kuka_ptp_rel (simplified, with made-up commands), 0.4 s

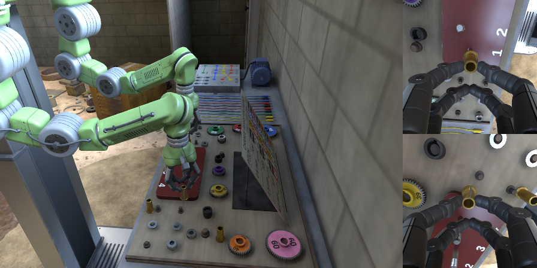R joints -8 -23 79 51 127 138 -69, 474 -141 85, 0 0 -100, -91 -42 0, 12, tips 18 -15 146, 18 13 145, -18 4 146, -18 -6 146. L joints -12 -24 82 58 115 154 132, 455 113 128, 0 -1 -100, -100 -8 0, 13, tips 18 15 146, 18 -14 146, -18 -6 145, -18 6 145. Torso joints 760. Base. Camera 625 -765 656, -11 84 -53, 99 11 -4

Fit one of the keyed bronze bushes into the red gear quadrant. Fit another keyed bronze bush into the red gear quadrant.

R: PTP_REL {A1 0.02, A2 -1.76, A3 4.03, A4 -3.65, A5 1.81, A6 -2.55, A7 1.79}
R: GRIP(0.0)
L: GRIP(0.0)
